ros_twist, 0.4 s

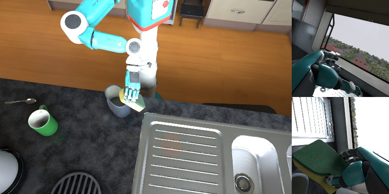R 313 -324 193, 0 -43 -90, 93 -34 17, 41, tips 11 4 83, 14 55 83, 2 55 82, -9 53 81, -18 52 72. L 323 106 493, 20 -97 -11, -96 -17 -23, 63, tips 10 8 81, 14 -69 82, 3 -70 83, -8 -70 80, -19 -69 68. Camera 613 -501 797, -38 31 -87, 60 80 2

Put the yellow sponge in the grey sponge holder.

right_twist: {linear: {x: -0.080, y: -0.024, z: 0.007}, angular: {x: -0.39, y: 0.33, z: 0.48}}
right_gripper: {position: 0.026}
right_thumb: {thumb_x: 0.000, thumb_y: 0.000, thumb_z: 0.000}
right_index: {index_x: 0.000, index_y: 0.000, index_z: 0.000}
right_middle: {middle_x: 0.000, middle_y: 0.000, middle_z: 0.000}
right_ring: {ring_x: 0.000, ring_y: 0.000, ring_z: 0.000}
right_little: {little_x: 0.000, little_y: 0.000, little_z: 0.000}
left_twist: {linear: {x: 0.000, y: 0.000, z: 0.000}, angular: {x: 0.00, y: 0.00, z: 0.00}}
left_gripper: {position: 0.063}
left_thumb: {thumb_x: 0.000, thumb_y: 0.000, thumb_z: 0.000}
left_index: {index_x: 0.000, index_y: 0.000, index_z: 0.000}
left_middle: {middle_x: 0.000, middle_y: 0.000, middle_z: 0.000}
left_ring: {ring_x: 0.000, ring_y: 0.000, ring_z: 0.000}
left_little: {little_x: 0.000, little_y: 0.000, little_z: 0.000}
